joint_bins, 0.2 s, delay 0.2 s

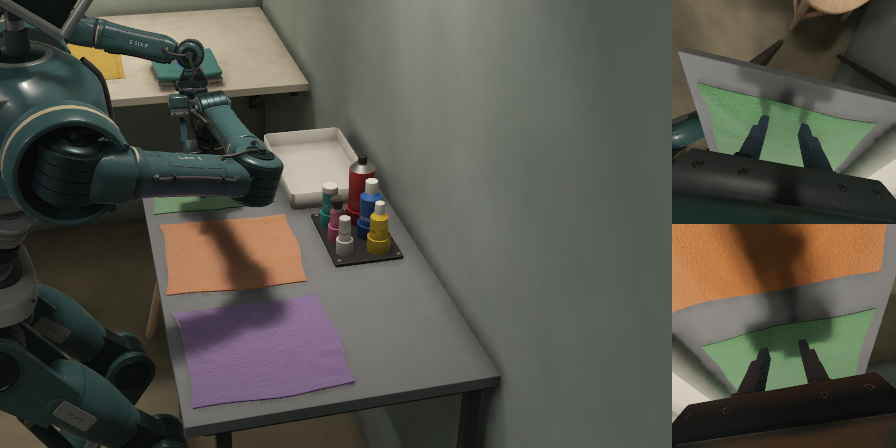R joints 73 -4 -89 84 -110 77 9, 385 162 37, 6 24 -97, -98 19 -1, 40. L joints 73 74 -87 97 -81 75 -81, 414 372 34, -6 -25 -97, 98 -18 -1, 42. Torso joints 316. Base. Camera -116 -1473 947, 37 78 -50, 91 -42 2

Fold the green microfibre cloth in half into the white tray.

126 126 127 125 127 125 126 94 126 125 127 125 127 126 128 97 128 128 128 128
